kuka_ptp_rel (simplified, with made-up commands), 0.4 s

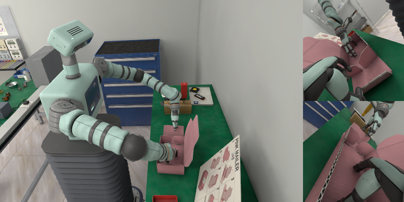R joints 80 40 -115 90 59 -7 31, 446 -67 843, 2 2 -100, 41 91 3, 81, tips 13 -8 103, 18 88 105, 3 89 106. L joints 46 47 -55 82 118 -62 -45, 469 146 892, 2 -11 -99, -10 99 -11, 28, tips 14 -12 90, 13 -70 92, 5 -37 62. Torso joints 336. Base. Camera 444 -852 1745, -9 83 -55, 100 6 -6

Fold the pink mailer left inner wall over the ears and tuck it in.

R: PTP_REL {A1 -0.14, A2 0.03, A3 0.24, A4 0.08, A5 -0.07, A6 -0.29, A7 0.06}
L: PTP_REL {A1 -0.38, A2 5.36, A3 -0.30, A4 5.25, A5 -0.17, A6 5.72, A7 10.56}
L: GRIP(48.6)
L: SET_thumb({thumb_x -0.3, thumb_y 17.3, thumb_z 14.4})
L: SET_index({index_x -0.2, index_y -14.0, index_z 13.0})
